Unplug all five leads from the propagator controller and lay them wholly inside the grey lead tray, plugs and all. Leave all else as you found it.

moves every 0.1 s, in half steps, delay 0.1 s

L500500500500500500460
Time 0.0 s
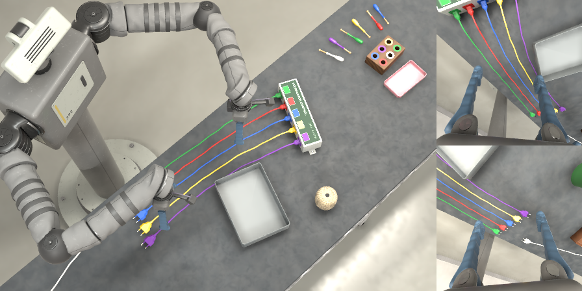C567 R438982397500600500488500401124e367924353 L497990472500600500488500401124e469941550

R493500493499502498500 L511504498501496497460
R482498478498504497500 L528512497499492494460
R460494454496510490500 L560526491499482487460
R436492426495518484500 L595542487497470480460
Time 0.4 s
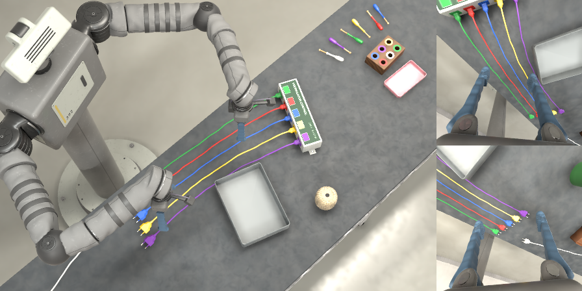C567 R435982394502600499486499401124e364924351 L501992472503600500491500400084e469942549

R416488401494524478500 L627556481498458473460
R400488383493526476500 L646564479497452469460
R393486375492528475500 L652570480496452467460
R389486371492530475500 L645578484497456469465
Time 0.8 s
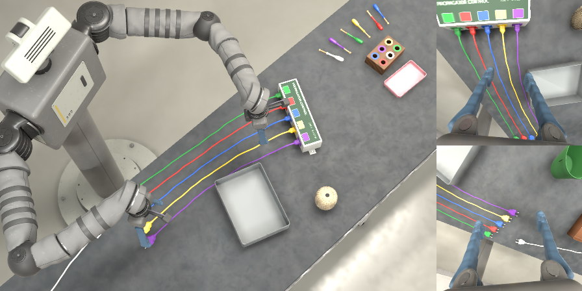C567 R422980378514599494472498404124e339926342 L522999469516599501515499401046e469947540

R391486375492530475500 L623584491498466473500
R394486380492528475500 L598588499499478479500
R409488396492524479500 L568580503499488487500
R429490419494518483500 L544566506
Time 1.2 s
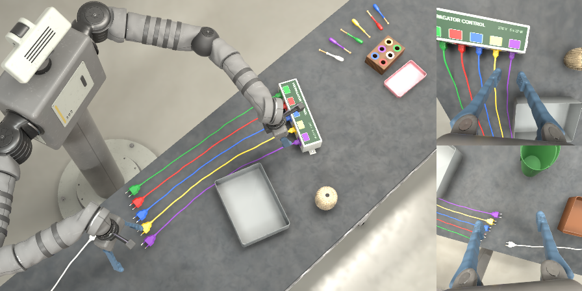C567 R405977358527596487458500409124e309929341 L539999468526597504530496405038e468952529

R454494448496512490500 L525544506
R476496472 L514524503
L505510501
hold
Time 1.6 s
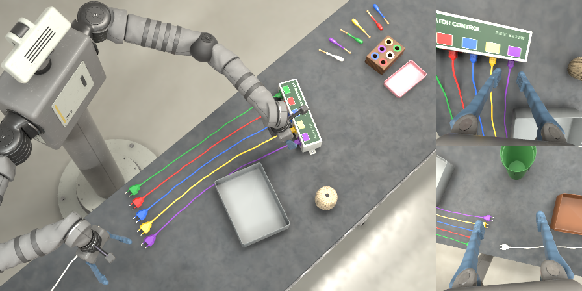C567 R399977352530594484453500412124e300929343 L542999469527596504530495405038e467954527

hold
hold
L503502501
L508516502
L516530504
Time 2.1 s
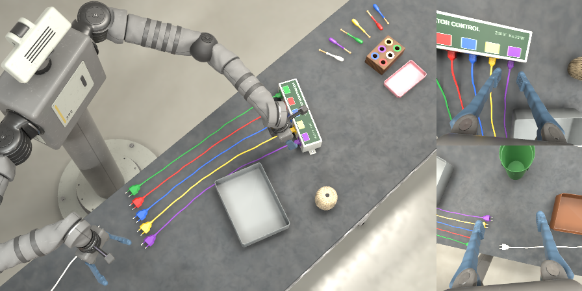C567 R399977352530594484453500412124e300929343 L542999469528596504530495405038e467954527

L522542505
L524546504
L520538502
L515528502499500498470
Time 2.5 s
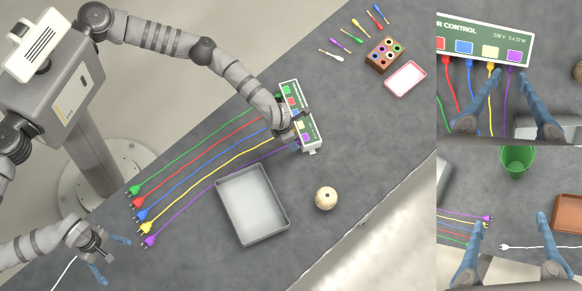C567 R399977352530594484453500412124e300929343 L545999470527596504530495405038e466956523

hold
L505506501
L503502501
hold
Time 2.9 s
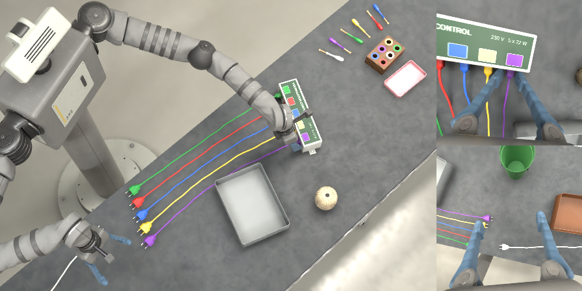C567 R399977352530594484453500412124e300929343 L546999470528596503530494405017e465957521

hold
hold
L495500499
L489500497
L481500495
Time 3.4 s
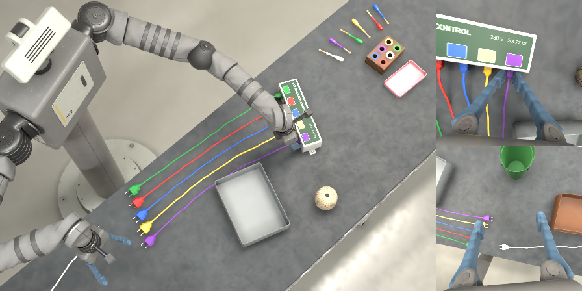C567 R399977352530594484453500412124e300929343 L546999470528596503530494405016e465957522

L475500494
L469500491
L463500490
L457502487
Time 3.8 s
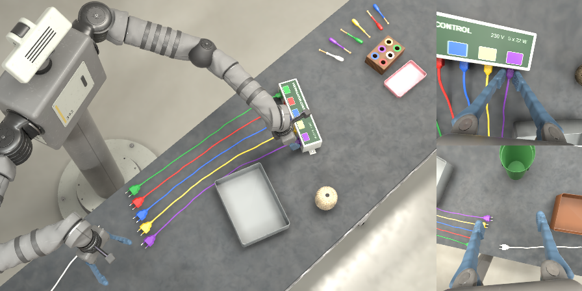C567 R400977352530594484453500412124e300929343 L544999469529596503530494405016e465958525

L459502487
L474502492
hold
hold
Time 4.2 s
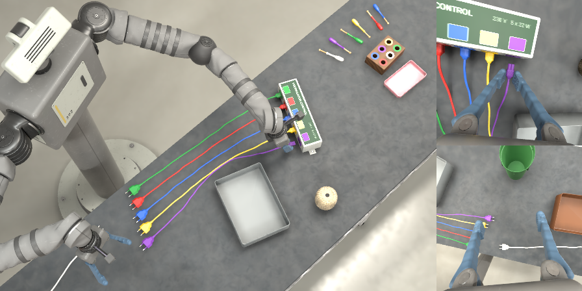C567 R399977352530594484453500412124e300929343 L539999467528596503530494405016e465959528

hold
hold
L492490498502502499500
L482478494502506499500
L467458492502510496500
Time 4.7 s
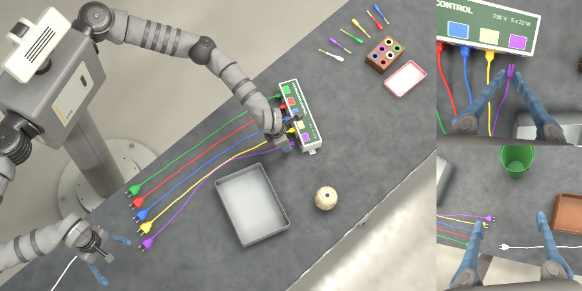C567 R399977352530594484453500412124e300929343 L538999467528596503530495405016e466959529

L452438487504516495500
L433414482503524493500
L416394478504530491500
L404380477504534491500
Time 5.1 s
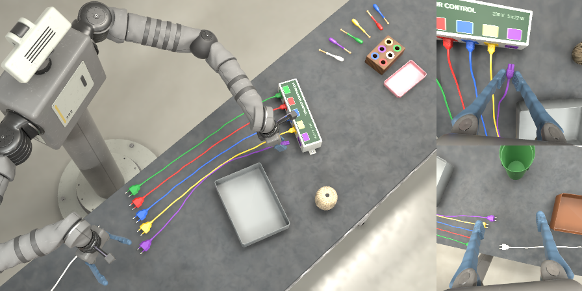C567 R399977352530594484453500412124e300929343 L530999465532595502521495402016e467957537

L397372474505536490500e513446544
L394368473505536490500
L393366471504536488500
L393364474503536489500
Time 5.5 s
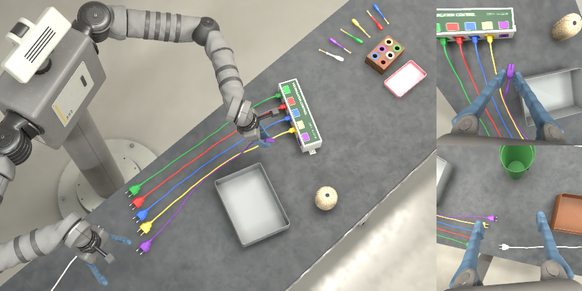C567 R399977352530594484453500412124e300929343 L515998461539592497501496400016e469948543

L392366472503538489500
L392364472503538489500
L393364471502538487500
L392364470500538488500
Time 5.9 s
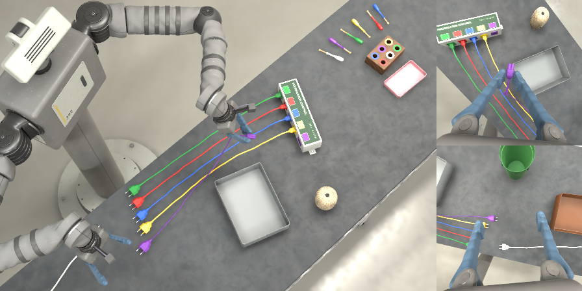C567 R399977352530594484453500412124e300929343 L498977456544589489481497402016e470936545

L394364469499538487500e501414483
L396366465497538488500e498420478
L404366458494540487500
L415368449490540487500
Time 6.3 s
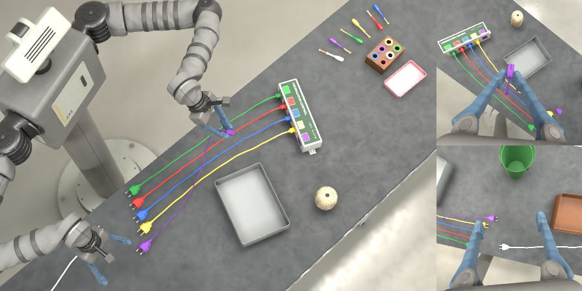C567 R399977352530594484453500412124e300929343 L482956451547586479461499408016e470924542

L425372438484542486500
L435374425478542487500e497478460
L443378415474542488500
L451380404471540492500
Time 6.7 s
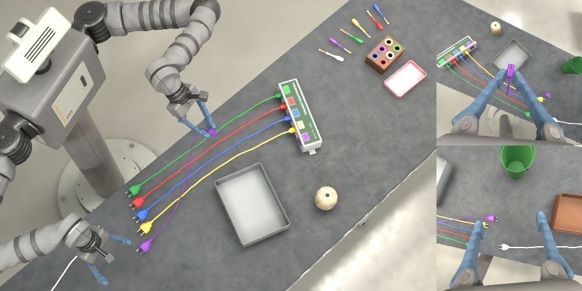C567 R399977352530594484453500412124e300929343 L470936441547580462441495419016e470917536

L455382396471538492500
L456382386475534494500e489498409
L456384377476530496500e479490393
L452386372480526498500e470476382
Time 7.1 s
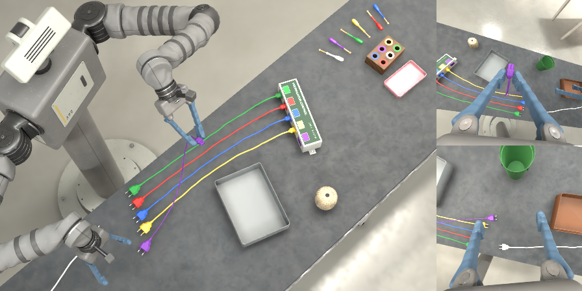C567 R399977352530594484453500412124e300929343 L463918425540571442426488434016e468916523

L447388371484522500500e460462381
L435388378488520503500e448448384
L423390385491518505500e439438389
L410390398494518509500
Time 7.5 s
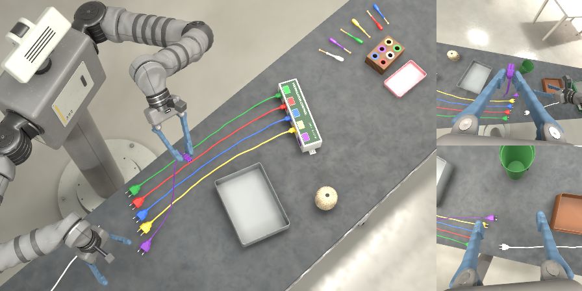C567 R399977352530594484453500412124e300929343 L455900405531567433419482444016e461908504

L400390409495518510500
L401394418496518509500
L408398425496516509500
L425406431496514509500
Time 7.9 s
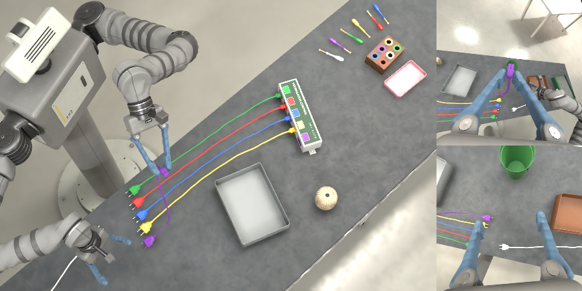C567 R399977352530594484453500412124e300929343 L440883391521568429415477453016e448895491

L446410435495510508500
L472418442493508504500
L496422451489504502500
L525426468487500498500
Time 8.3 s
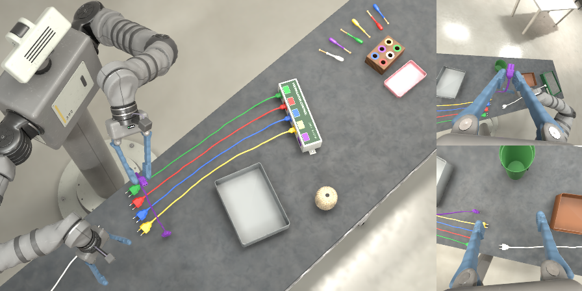C567 R399977352530594484453500412124e300929343 L431869381514567427413473459016e435885483

L552426485484496496500
L580426508482492494500
L601428527481488493500
L623430544483486487500
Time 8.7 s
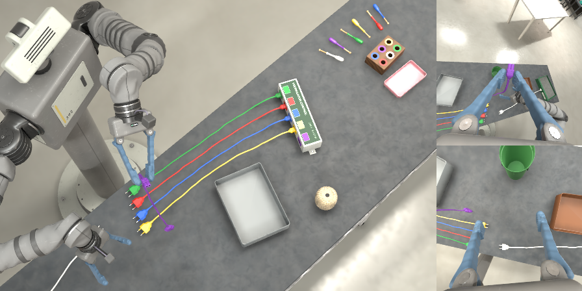C567 R399977352530594484453500412124e300929343 L439858378516562423413471459016e432881484

L638436554485484483500
L647446556491486477500
L652456553496488474500
L650468547501492467500
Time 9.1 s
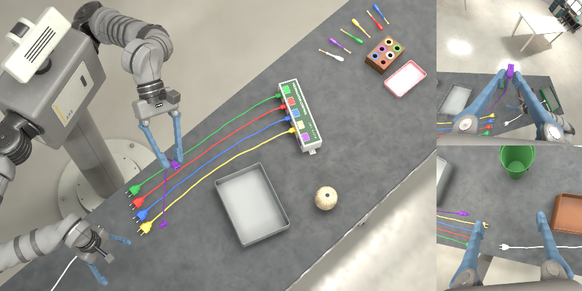C567 R399977352530594484453500412124e300929343 L460848386527554420414476455016e436878490

L647478541505496462500
L636488539506504459500
L623494540504512457500
L603498542502520461500
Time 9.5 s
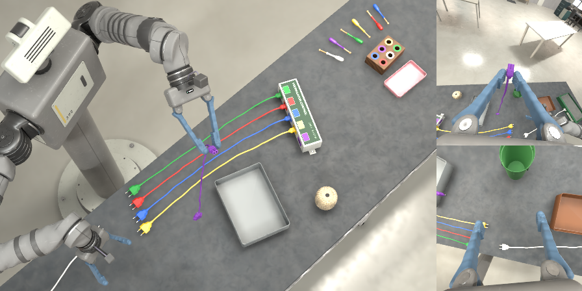C567 R399977352530594484453500412124e300929343 L483844393537550422411494454016e437877493

L585502547501528464500
L566506551504534467500
L554516554506536471500
L550526559508534479500
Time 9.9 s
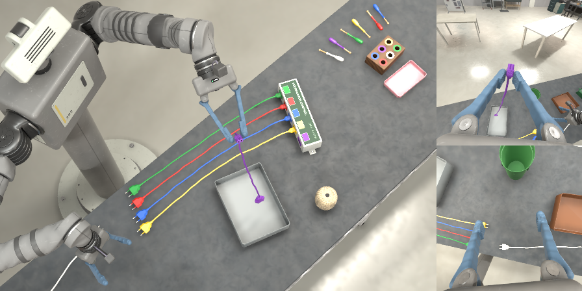C567 R399977352530594484453500412124e300929343 L496845401534544417406513468016e445882499

L550540563509530485500
L553556568510524496500
L556568569508520505500
L555578555505518511500
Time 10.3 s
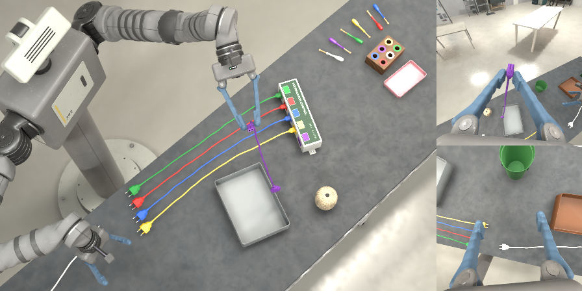C567 R399977352530594484453500412124e300929343 L504851411524545414404521484016e452887505

L549580538500516516500
L536580506494516518500
L523578472489516516500
L510574435482516513500
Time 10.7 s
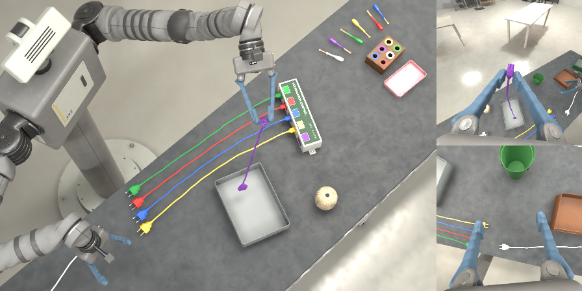C567 R399977352530594484453500412124e300929343 L511863416513546412401513493016e457894507

L498572408477516509500
L491570398478516502500
L488568400484514496500
L487568414492512486500
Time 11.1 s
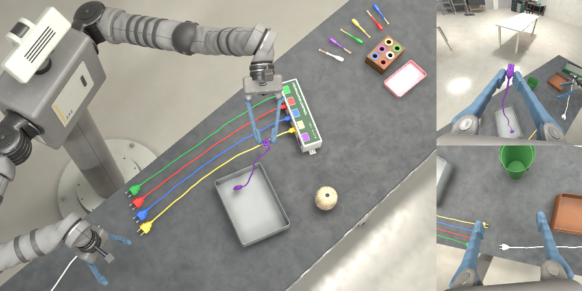C567 R399977352530594484453500412124e300929343 L512875403503537407400509501016e458905501

L490570429499512479500
L491570447507510473500
L495566461512510469500
L495556473515508470500
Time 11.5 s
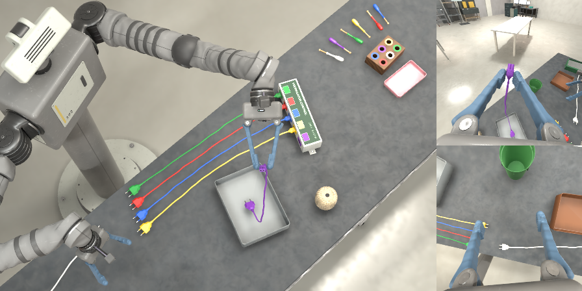C567 R399977352530594484453500412124e300929343 L510886392501536407402519507016e457910496

L495544480512508474500
L497530488510504482500
L499520494507504489500
hold
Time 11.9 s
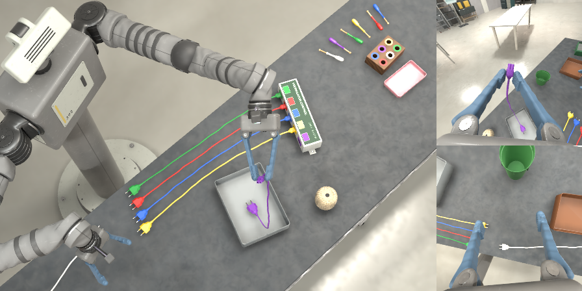C567 R399977352530594484453500412124e300929343 L509892388503542409406532512016e457912494

hold
hold
hold
hold
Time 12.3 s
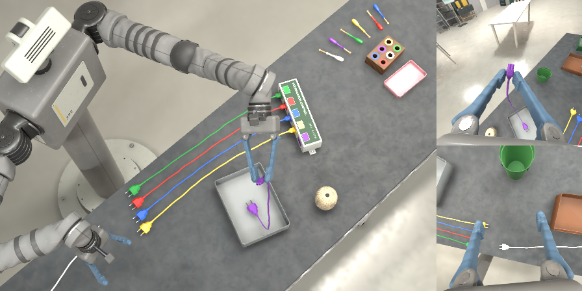C567 R399977352530594484453500412124e300929343 L509893388502543410407533513016e456911494

hold
hold
hold
hold
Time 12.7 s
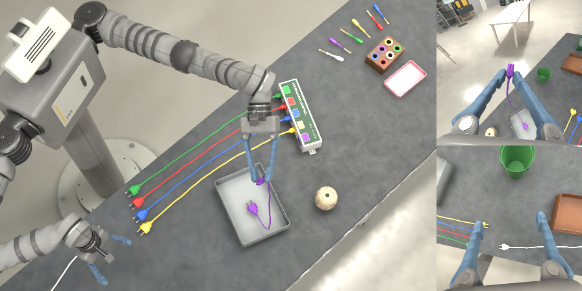C567 R399977352530594484453500412124e300929343 L509893388502543410407533513016e456911494

hold
hold
L490508495498502504500
L477518489495504510500
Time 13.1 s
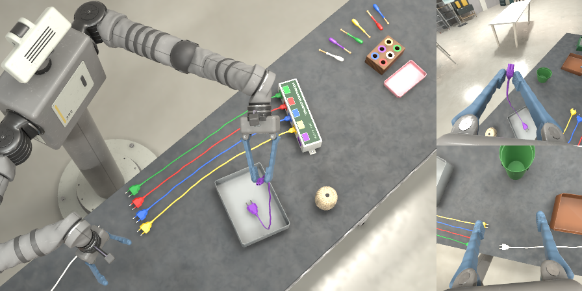C567 R399977352530594484453500412124e300929343 L509893388502543410407533513016e456911494

L457534479489508521500
L436550471484512531500e518596506
L412570463479516543500
L393586460477518551500
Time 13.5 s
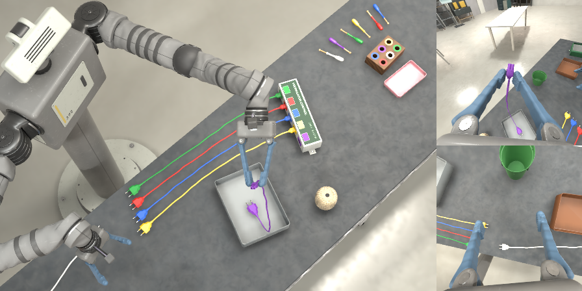C567 R399977352530594484453500412124e300929343 L503899385495538408404524515016e459924494

L385594469481516556500
L389596488488514557500
L404592519500510554500
L420588546511510549500
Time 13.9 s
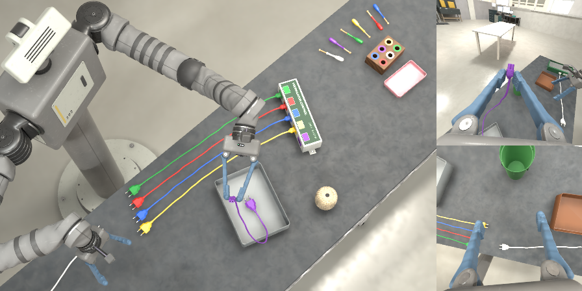C567 R399977352530594484453500412124e300929343 L486913380479525405402497521016e458948496

L442584573525508541500
L462584596535510535500
L488588608542510526500
L512594612545512520500
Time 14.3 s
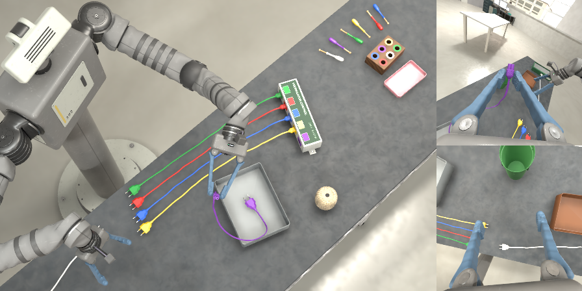C567 R399977352530594484453500412124e300929343 L476926391470530410406473522016e461958507

L538602613547512511500
L561606611547512504500
L583610609547512497500
L600612606548514490500
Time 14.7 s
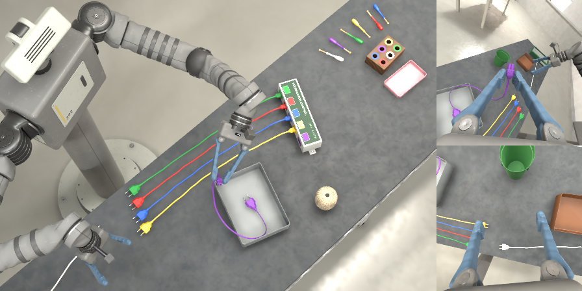C567 R399977352530594484453500412124e300929343 L482942408462548421410462520016e465954517

L611614601549514484500
L616612598549514480500
L623610594549510473500
L629606588548508464500
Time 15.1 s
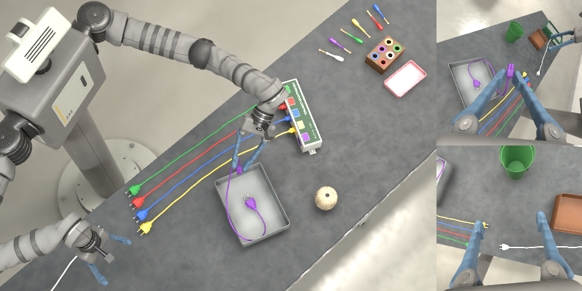C567 R399977352530594484453500412124e300929343 L499960424461569439408464518016e467944516

L629600576545506451500
L627594563542502442500
L624584546539502434500
L622574531534504430500
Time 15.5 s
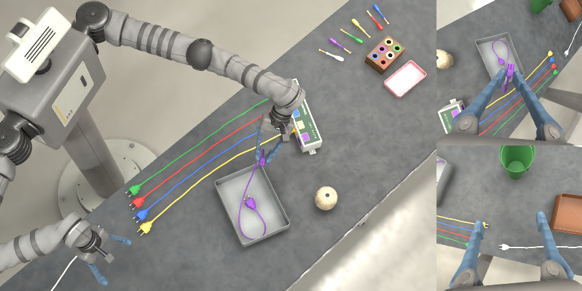C567 R399977352530594484453500412124e300929343 L518976436478588458403483514016e466936509

L614566510530508430500
L606558494524510432500
L595556472513514436500
L586554452501518441500
